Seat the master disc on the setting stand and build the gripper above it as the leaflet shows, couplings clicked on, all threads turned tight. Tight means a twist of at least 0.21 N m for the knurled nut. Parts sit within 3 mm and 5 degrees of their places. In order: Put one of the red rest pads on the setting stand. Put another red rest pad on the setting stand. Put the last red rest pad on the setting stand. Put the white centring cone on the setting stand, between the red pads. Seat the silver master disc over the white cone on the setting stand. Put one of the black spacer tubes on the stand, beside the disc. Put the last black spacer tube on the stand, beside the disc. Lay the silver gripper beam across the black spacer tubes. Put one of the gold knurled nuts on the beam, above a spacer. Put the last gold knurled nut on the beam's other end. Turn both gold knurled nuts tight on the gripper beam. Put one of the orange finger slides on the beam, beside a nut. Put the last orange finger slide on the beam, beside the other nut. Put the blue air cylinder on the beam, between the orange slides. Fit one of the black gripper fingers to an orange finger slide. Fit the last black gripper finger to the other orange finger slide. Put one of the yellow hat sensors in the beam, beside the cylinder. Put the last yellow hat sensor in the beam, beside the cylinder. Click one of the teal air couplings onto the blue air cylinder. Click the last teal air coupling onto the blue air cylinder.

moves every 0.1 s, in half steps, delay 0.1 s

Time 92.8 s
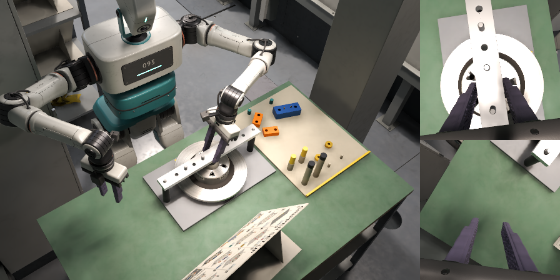C552 R431804430500600500590500457044e365744464 L508821483478596484440499580048e554768561

L504496498
L500500502
L500508502
L500512502
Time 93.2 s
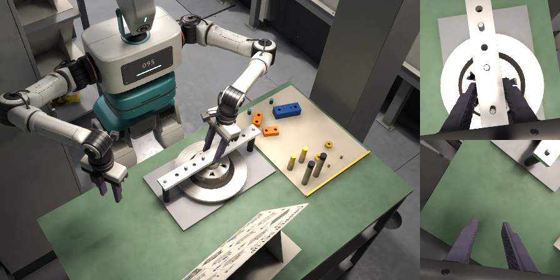C552 R431804430500600500590500457044e364744464 L508821483478596484440500580048e554769561

hold
hold
L500496500
hold
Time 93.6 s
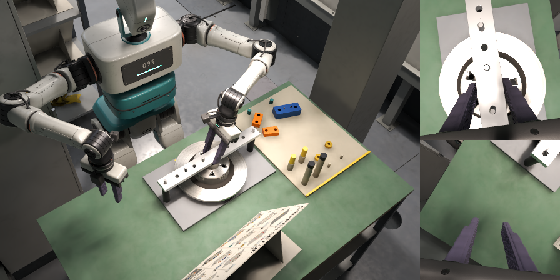C552 R431804430500600500590500457044e365744464 L508824483477596483440500580048e554770562

hold
hold
L500496502
L498496502
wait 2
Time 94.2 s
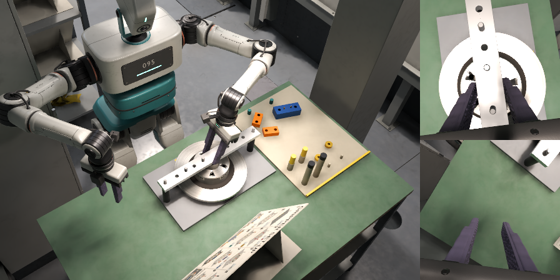C552 R431804430500600500590500457044e365744464 L508824483477596483440500580048e554770562

hold
L500498502
L500504502500500498510
L500506502500500500508
L500506502502500500500
hold
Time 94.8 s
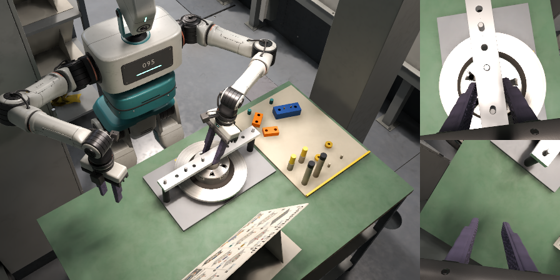C552 R431804430500600500590500457044e365744464 L508824483478596483440500580048e555770562

hold
L500502500
L500496500
L500474500
